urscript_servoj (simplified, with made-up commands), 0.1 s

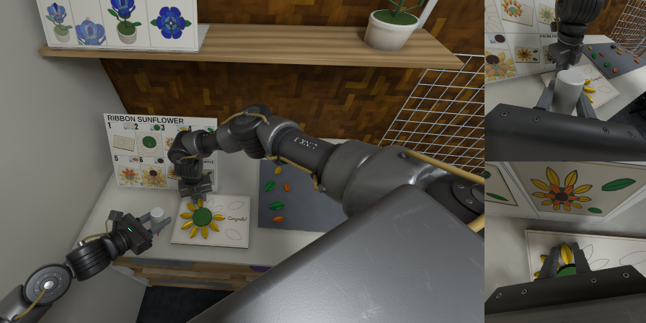R joints 69 2 -110 53 -61 -4 -22, 557 -94 27, 0 0 -100, -26 -97 0, 27. L joints 30 35 -63 99 -22 -5 40, 493 40 134, 35 -84 -42, -92 -38 0, 36. Torso joints 866. Base. Head -29 51. Camera 117 -37 775, 54 -31 -78, -49 -87 0
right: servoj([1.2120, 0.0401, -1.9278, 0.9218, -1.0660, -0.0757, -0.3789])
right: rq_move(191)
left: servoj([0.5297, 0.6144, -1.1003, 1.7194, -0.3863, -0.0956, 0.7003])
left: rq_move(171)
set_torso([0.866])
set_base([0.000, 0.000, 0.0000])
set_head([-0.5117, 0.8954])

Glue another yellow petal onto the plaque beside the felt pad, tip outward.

right: servoj([1.2453, 0.0711, -1.9026, 1.0092, -1.1031, -0.0967, -0.3364])
right: rq_move(168)
left: rq_move(192)
set_base([0.000, 0.000, -0.0004])
set_head([-0.5091, 0.8952])
